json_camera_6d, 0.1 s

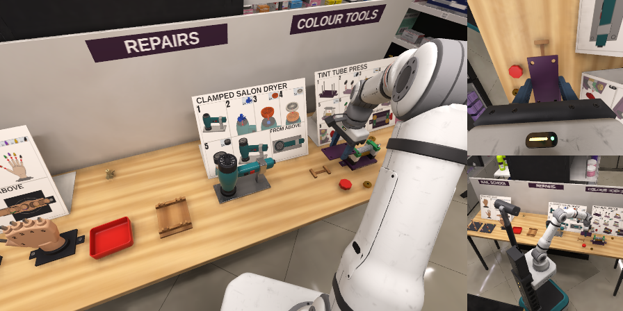R 373 -20 782, 0 68 73, -31 -70 64, 53. Base. Camera 669, 0 -68 -74
{"arm": {"position": [0.373, -0.020, 0.782], "rotation": [-0.949, 0.229, -0.216, -0.315, -0.698, 0.643], "gripper": 0.053}, "base": [0.000, 0.000, 0.000]}

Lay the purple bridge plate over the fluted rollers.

{"arm": {"position": [0.427, -0.038, 0.792], "rotation": [-0.945, 0.238, -0.225, -0.327, -0.695, 0.640], "gripper": 0.042}, "base": [0.000, 0.000, 0.000]}
